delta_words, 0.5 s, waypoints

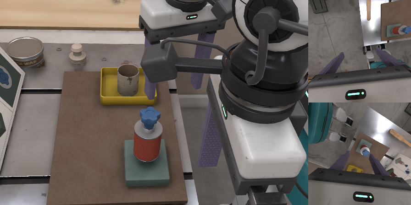R 65 443 529, -1 100 0, -92 -1 -39, 80. L 100 380 245, 0 100 0, -9 0 100, 128. Base. Camera 685, 5 68 73, 100 -7 0

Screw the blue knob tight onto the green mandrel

R right 12 up 8 away 2 tipaway 0 L right 0 B500500500
